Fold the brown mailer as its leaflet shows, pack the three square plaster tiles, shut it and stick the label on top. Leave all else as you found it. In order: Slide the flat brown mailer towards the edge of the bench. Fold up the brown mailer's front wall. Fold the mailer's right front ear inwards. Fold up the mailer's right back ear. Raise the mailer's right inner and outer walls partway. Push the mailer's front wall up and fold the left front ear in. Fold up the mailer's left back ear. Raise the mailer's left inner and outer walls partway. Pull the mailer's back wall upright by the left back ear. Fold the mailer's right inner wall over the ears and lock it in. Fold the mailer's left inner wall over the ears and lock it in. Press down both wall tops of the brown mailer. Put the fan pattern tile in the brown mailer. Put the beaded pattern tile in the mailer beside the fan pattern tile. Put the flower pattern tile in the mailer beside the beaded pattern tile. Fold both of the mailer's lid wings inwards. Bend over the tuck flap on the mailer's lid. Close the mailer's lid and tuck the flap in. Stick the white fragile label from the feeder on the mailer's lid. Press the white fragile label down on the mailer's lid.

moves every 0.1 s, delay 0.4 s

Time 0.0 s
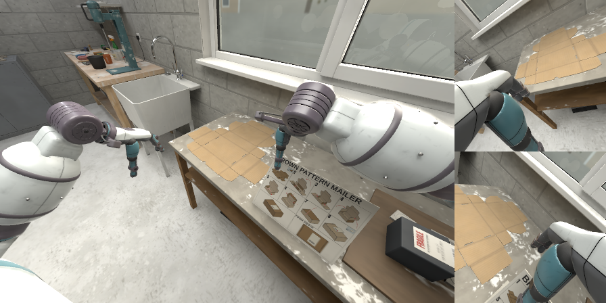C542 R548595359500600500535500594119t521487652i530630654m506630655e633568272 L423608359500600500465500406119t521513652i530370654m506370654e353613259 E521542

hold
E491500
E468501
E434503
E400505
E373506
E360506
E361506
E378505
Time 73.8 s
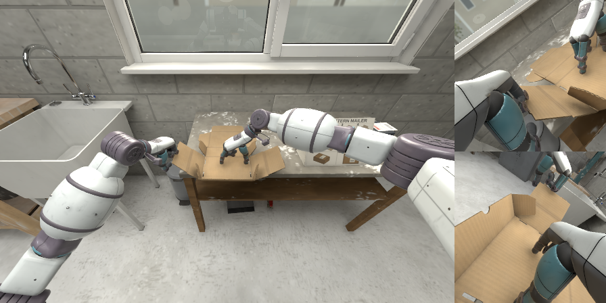C543 R507643387499600500400499499069t522497654i521617655m508554591e612569315 L439628372504598517474517405000t524470633i530448580m508450580e376629250 E500543

L500469519496527501500i495468530m500498503
L509479528496527502500i496483508
L515486533497527502500
L518490536497527502500t501501500
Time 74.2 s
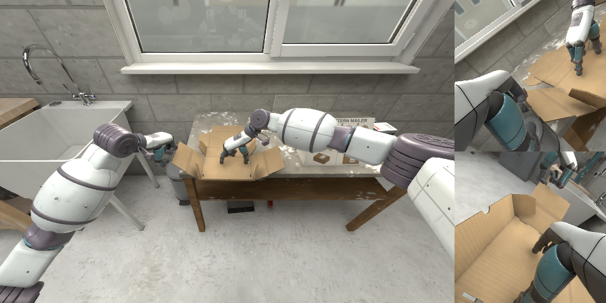C543 R507643387499600500400499499069t522497654i521618655m508554591e612569315 L436619373505599514458515411004t523468633i531440618m509447592e369620258 E500543

L518491536497526502500i499499501
L521492536498526502500
L525495536500526502500
L532502535502525503500
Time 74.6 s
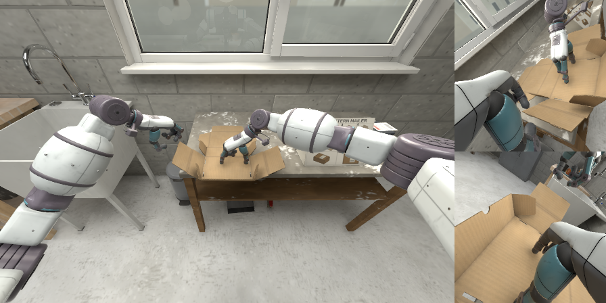C543 R507643387499600500400499499069t522497654i521618655m508554591e612569315 L441610384506600507426509433019t523470633i526414634m509446593e374610278 E500543

L537508534503524504500
L539514532504522505500
L537518529505519504500
L528527521504514503500
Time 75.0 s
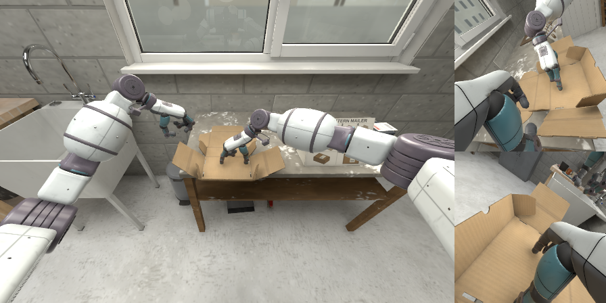C543 R507643387499600500400499499069t522497654i521617655m508554591e612569315 L450607398505600504406506465020t524470633i525414635m509446593e388601298 E500543

L517534514503508502500
L507538507502503501500
L502536503
L499523501
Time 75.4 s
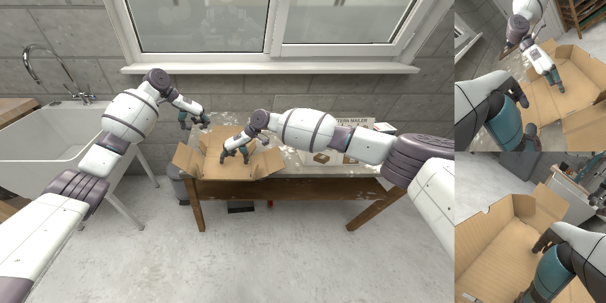C543 R507643387499600500400499499069t522497654i521618655m508554591e612569315 L465612410501600508400501495020t524470633i525414635m509446593e404595311 E500543

L499509501
hold
hold
L500502502
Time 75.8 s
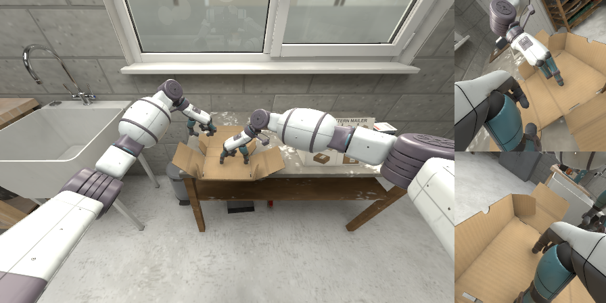C543 R507643387499600500400499499069t522497654i521618655m508554591e612569315 L468626412500600510400500500020t524470633i525414635m509446593e407599310 E500543

hold
L500504502
L499511502
L498519502
L498523503
L498523503
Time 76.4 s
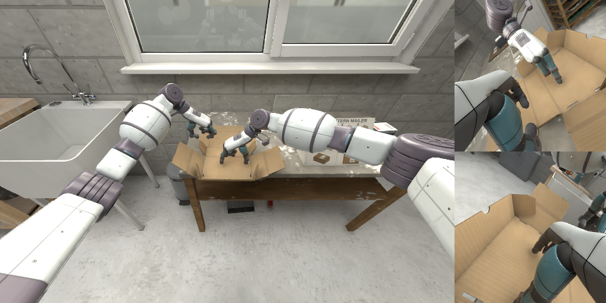C543 R507643387499600500400499499069t522497654i521618655m508554591e612569315 L468627412500599510400500500020t524471633i525414635m509446593e407600309 E500543

L498523503
L498522502
L499515502
hold
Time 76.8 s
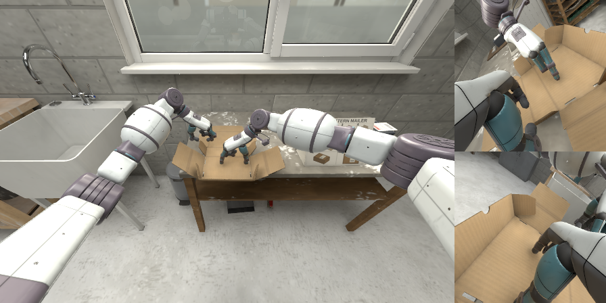C543 R507643387499600500400499499069t522497654i521618655m508554591e612569315 L467634412500599510400500500020t524471633i525414635m509446593e407602308 E500543

hold
hold
hold
Lt500498500i500502500
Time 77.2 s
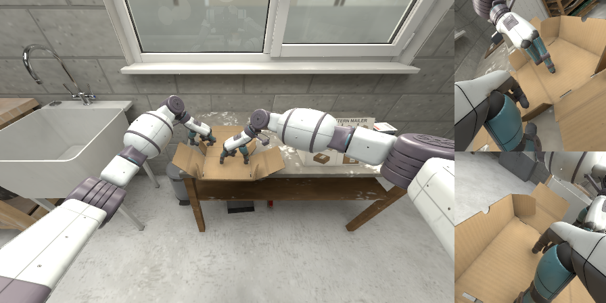C543 R507643387499600500400499499069t522497654i521618655m508554591e612569315 L467640413500599510400500500020t524471633i525414635m509446593e408604307 E500543

Lt500495500i501505500
Li501505500
Li501505500
Lt500498500i500505500
Li500505500
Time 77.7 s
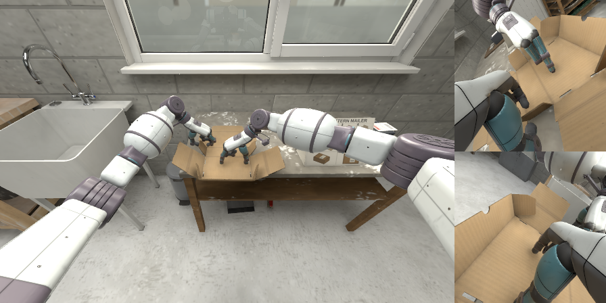C543 R507643387499600500400499499069t522497654i521618655m508554591e612569315 L467640413500599510400500500018t524469633i525416635m509446593e408604307 E500543

Lt500498500i501505500
Lt500497500i501505500
Lt500496500i501505500
Lt500496500i500505500
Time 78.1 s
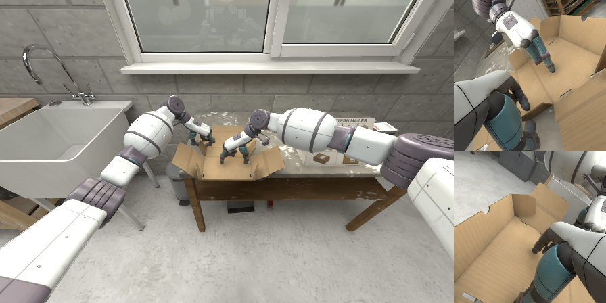C543 R507643387499600500400499499069t522497654i521618655m508554591e612569315 L467640413500599510400500500010t524465633i526422635m509446593e408604307 E500543

Lt500496500i500505500
Lt500496500i501505500
Lt500496500i501505500
Lt500496500
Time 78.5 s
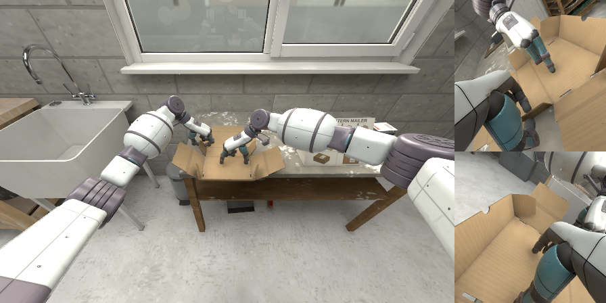C543 R507643387499600500400499499069t522497654i521618655m508554591e612569315 L467640413500599510400500500004t524461633i527428636m509446593e408604307 E500543

Lt500500499i500501499
Lt501495497i501505497m500500498
Lt501490495i502510494m500501496
Lt501486493i502513492
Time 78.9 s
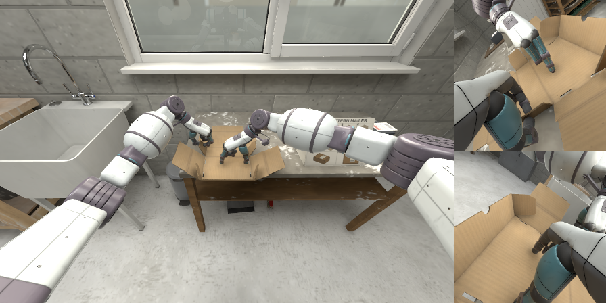C543 R507643387499600500400499499069t522497654i521618655m508554591e612569315 L467640413500599510400500500000t524458634i528433636m509446593e408604307 E500543

Lm500500496
Li501515491m500500496
Lm500500496
Lt501488494m500500496
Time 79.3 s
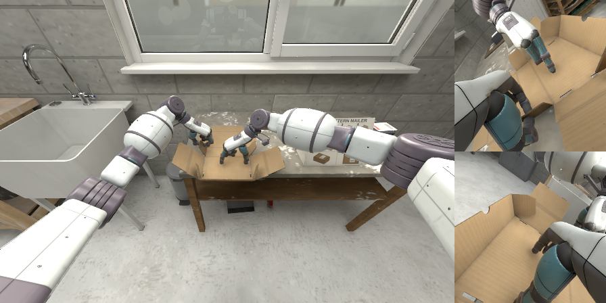C543 R507643387499600500400499499069t522497654i521618655m508554591e612569315 L467640413500599511400500500000t525456633i530433636m509446590e408604307 E500543

Li503513493m500500496
hold
R501513500 L497502503m500500496
R503513501 L497500501
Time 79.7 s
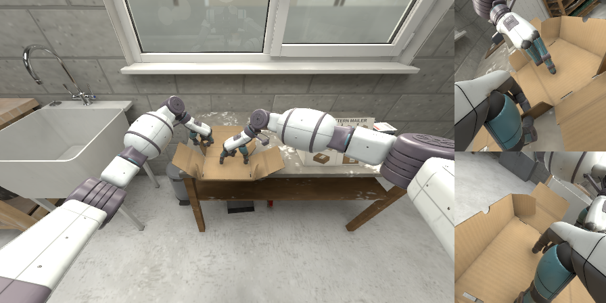C543 R507643388500600500400500499069t521497654i521618655m508554591e612569315 L467640413500599510400501500000t524455632i528433635m509446585e408604307 E500543

R504513501500501499500 L498498499
R504513501 L500494494i503514492m500498498
L503490490
L503490486
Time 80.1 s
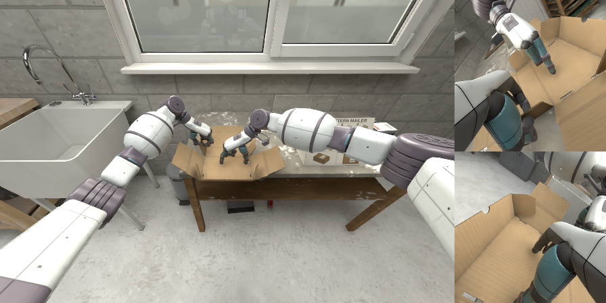C543 R507643387500600500400500499068t522498654i522619655m508554591e612569315 L467640412501599510400501500000t524455633i527433635m509446580e408604307 E500543

L503491485
R503513501501501500500 L503492484t501488495i503515491
R503513500502501500500 L505493484
R504513499504500500500 L506495483
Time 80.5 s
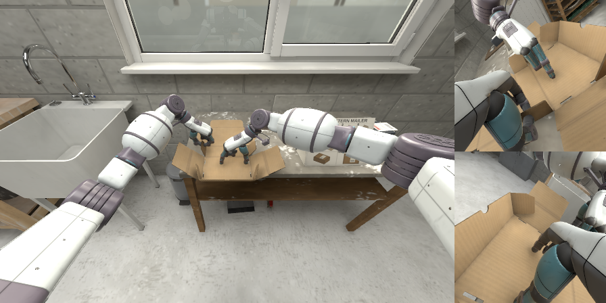C543 R508643387500600500400500499068t522499654i523621655m508554591e612569315 L469636408500599511400500500000t525454632i528434636m509444578e405606305 E500543

R504513499505500500500 L507498482499501500500
R503513499506501500500 L506501482
R503513500506501501500 L506505482t502486493
R504513500506500500500 L505508482
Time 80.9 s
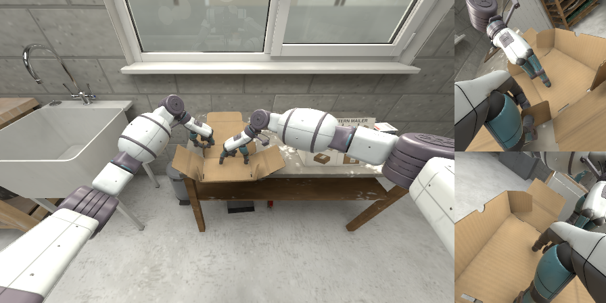C543 R508644387501600503400501499070t522498654i523622655m508554591e614569314 L470634401500599511400500499000t524454633i528436636m509444578e402608301 E500543

R504513500505500500500 L504509485
L503509491
R503513502501501501500
Ri499497501m500500499
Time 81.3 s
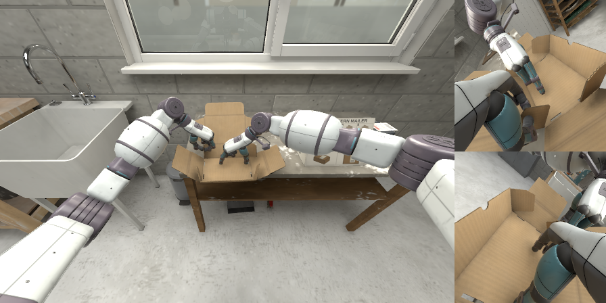C543 R508644387501599512400501499070t522498654i523622654m508554591e617569313 L472634395499599511400500500000t523455633i528436636m509444578e399611297 E500543

hold
R504513502500500500500t500501500i499496500 L503506500
Rt500503501i500493501m500500498 L503507497
Rt500506501i500490502m500500496 L503508494
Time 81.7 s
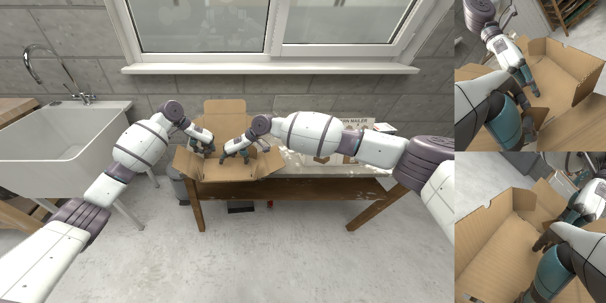C543 R508644387500599514400500500071t521497654i522622655m508554591e618569312 L472634392500599511400500499000t523455633i528436636m509444578e398612296 E500543

Rt500504501i500492502 L503509492
Rm500500496 L503510492
Rt500506501i500490502m500500496 L504510493
Rt500509501i500487502m500500496 L504509494
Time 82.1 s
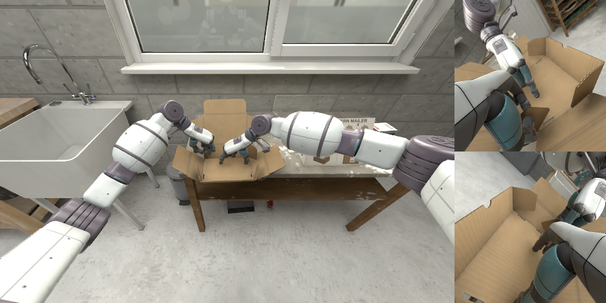C543 R508644387501599515400501500070t521497654i522622654m508554588e618568312 L472635391500599511400500499000t523455633i528436636m509444578e398613295 E500543

Rt500511501i500486502m500500496
L503506499
Rt500510501i501488502m500501497
Rt500507501i501491502 Lt504485493
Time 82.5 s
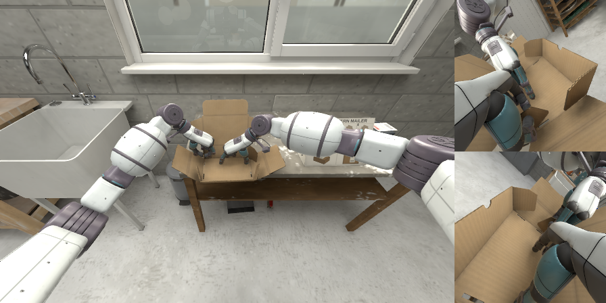C543 R508643387501599515400501500070t521498654i521621655m508554583e618568312 L472636388500599511400500499000t523455633i528436636m509444578e396615293 E500543

R503506500500499500500t500504500i501494501m500501498e502499499 Lt504482491i503516489
R502485494500496501500t500503500i501495501m500501500e508491497 L503507500t505480489i504518487
R502462489501494503500m500500501e513484495
R504444489501495504500t499493499i500506499m500499509e518478492
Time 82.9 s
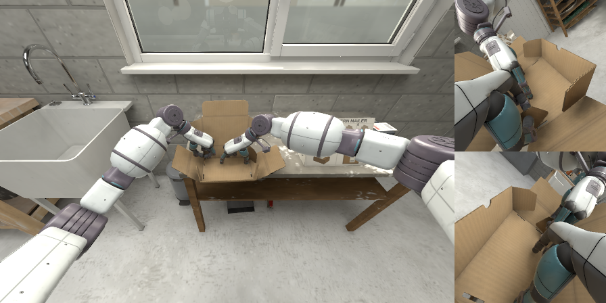C543 R508643387500599515400500500068t522499654i521619655m509555579e618568312 L472637388500599511400500499000t523455633i528436636m509444578e396615292 E500543

R511446492500497505500e519481490
R525460499499498506500t500495499m500500508
R538477505499499507500m500500507 L501506500
R545497508498499506500
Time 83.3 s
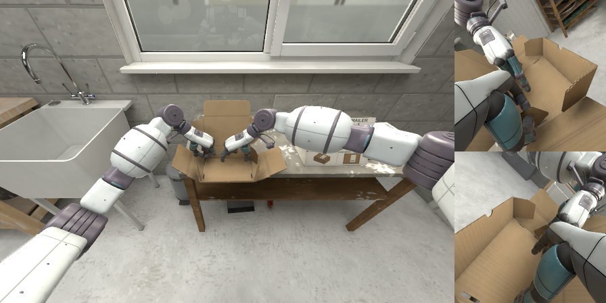C543 R508630383496599516400497494065t522501654i521616656m509555581e623562310 L472637387500599511400500500000t524455633i528436635m509444578e396615292 E500543

R538513508498500505500e515511484
R515526507e503512494
R491527504e492512504
R468519500e483509513 L501508498
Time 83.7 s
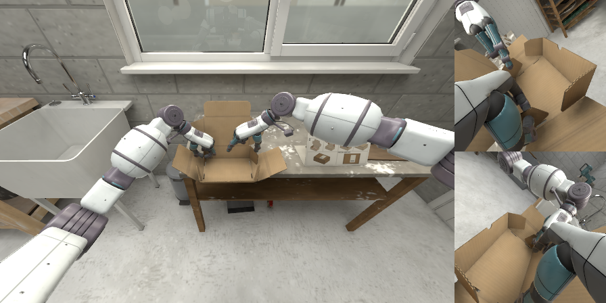C543 R521619384488598516401489492072t521496653i521621655m509554592e632562302 L472637387500599511400500500000t524455633i528437635m509444578e396615292 E500543

R463508498e482503515 L502510495
R475502498 L503512493
R494495498501500500500 L502513494
R508478496 L502513496
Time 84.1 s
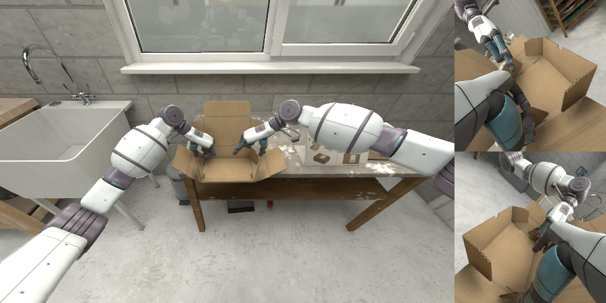C543 R520628385485598514401486492072t522495653i521621655m508554593e630566303 L473637387500599511400500500000t524455633i528436635m509444578e396615291 E500543

R517465492500502501500 L502513498
R527464486498507501500e529479479 L501514500
R536475480495513502500e537481468 L500515500
R541481477494517503500e540482461 L500516500t502480490
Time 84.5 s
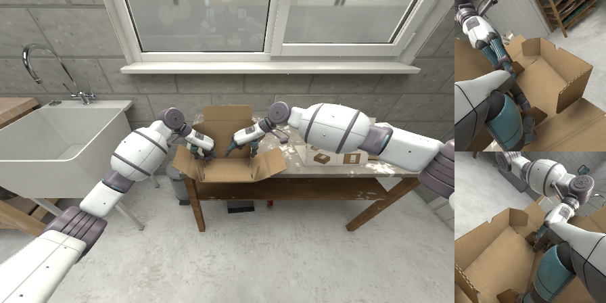C543 R515625384486598515401487492072t522495653i521621655m508554593e629565304 L473639385500599511400500500000t525455633i528437635m509444578e396617290 E500543

R544484476494519503500 L500517500
R544486476493519503500
R544486476493519503500
R544487476494520503500
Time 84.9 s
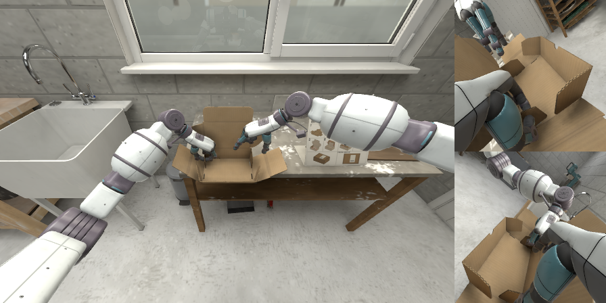C543 R528613376486598513402484509072t522495653i521621655m508554593e643557293 L473640385500599511400500500000t525455633i528437634m509444578e396617290 E500543

R544490477495521503500e530484447
R542500478496523504500
R538511480499525505500
R533521483501526505500
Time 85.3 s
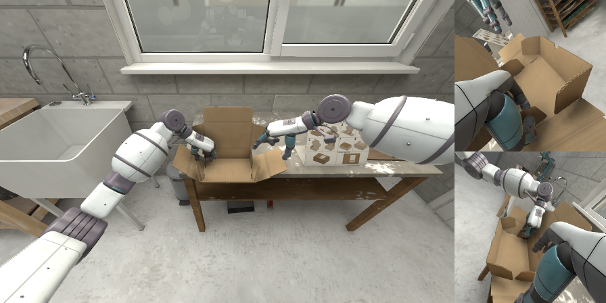C543 R547606365484598509409482538072t522495653i521621655m508554593e658552273 L474640385500599511400500500000t525456633i528437634m509444577e396617290 E500543

R529525486503525505500
R524526489503523505500
R520524490503520504500
R518523491503519504500
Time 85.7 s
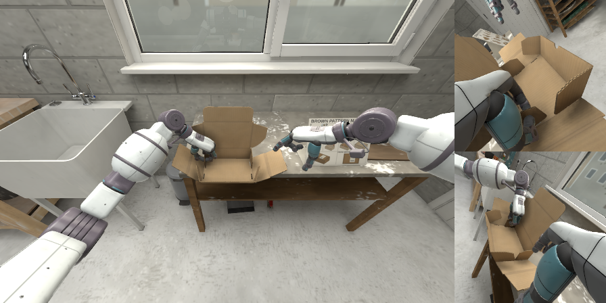C543 R563609357482597513429478567072t522495653i521621655m508554593e668548250 L473640385500599511400500500000t525456633i528437634m509444577e396617290 E500543

R519522491504519504500 L499515500
R519522491503519503500
R513515495502513502500
R505507500501506501500
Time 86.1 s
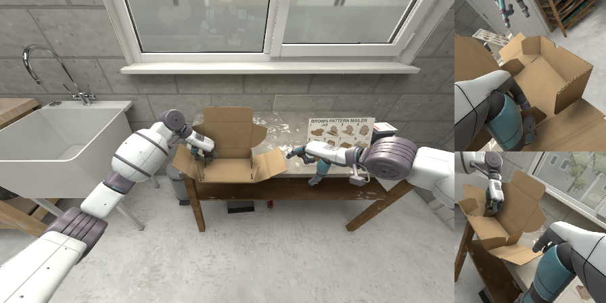C543 R573618352480595523454470584072t522495653i521621655m508554593e671548237 L474640385500599511400500500000t525456633i528437634m509444577e396617290 E500543

R500503502
hold
Rt500504501i504501500
R500501502t503519501i509502500
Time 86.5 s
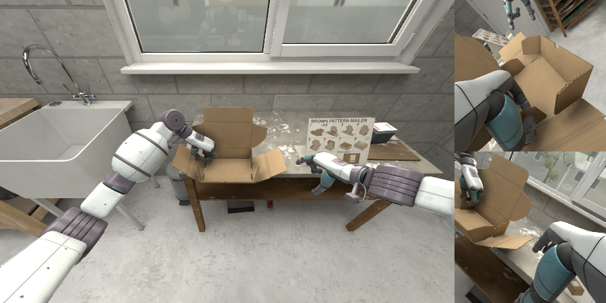C543 R578624349481594530471466590072t522495653i521621655m508554593e672548231 L474640385500599511400500500000t525456633i528437634m509444577e396617290 E500543

Rt504530502
Rt503528502i505500500
Rt502524500i501498500
Rt502524498
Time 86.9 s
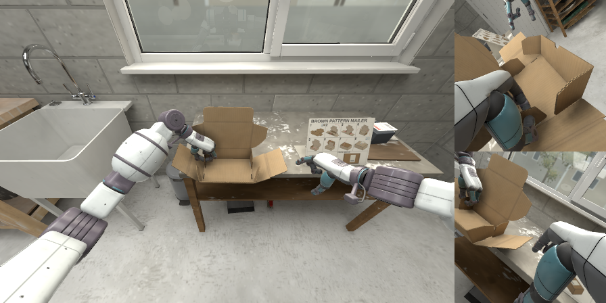C543 R578624349482594530471466590067t522501654i525622655m508554593e672548231 L474640385500599511400500500000t525456633i528437634m509444577e396617290 E500543

Rt502518498i500497500
hold
hold
hold
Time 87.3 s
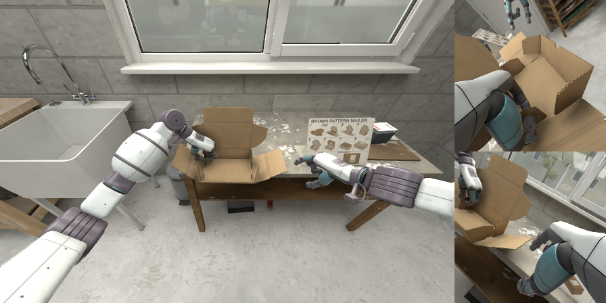C543 R578624349482594530471466590032t526535655i530620655m508554593e672548231 L474640385500599511400500500000t525456633i528437634m509444577e396617290 E500543

hold
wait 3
R500502503
R501502504 L499515500
hold
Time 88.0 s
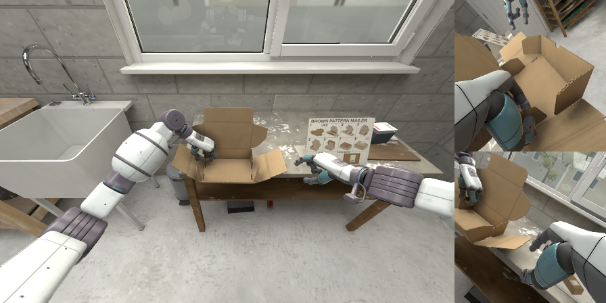C543 R578624349482594530471466590020t527546653i530618655m508554593e672548231 L474640385500599511400500500000t525456633i528437634m509444577e396617290 E500543

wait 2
Ri501510498
Rt500499500
Ri500509498
Ri500506499
Ri500505499
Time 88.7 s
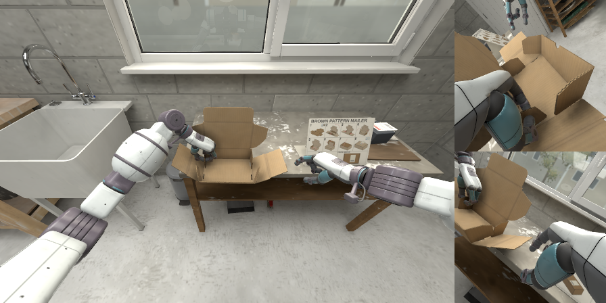C543 R578624350482594530471466590020t527546653i530618655m508554593e672549231 L474640385500599511400500500000t525456633i528437634m509444577e396617290 E500543

Ri500505498
Ri500506497
Rt500501500i500505498
Ri500501500
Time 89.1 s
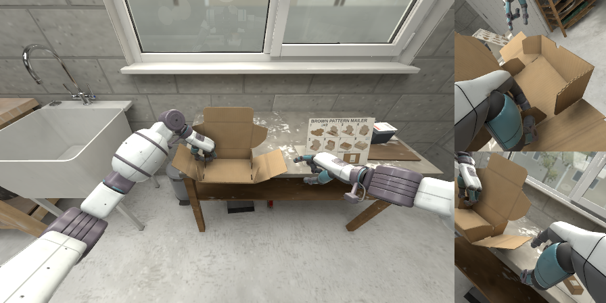C543 R578624350482594530471466590028t527545653i531632652m508554593e672549231 L474640385500599511400500500000t525456633i528437634m509444577e396617290 E500543

hold
Ri500501500
hold
R498504500500501500500i500502499
R492516495501503501500
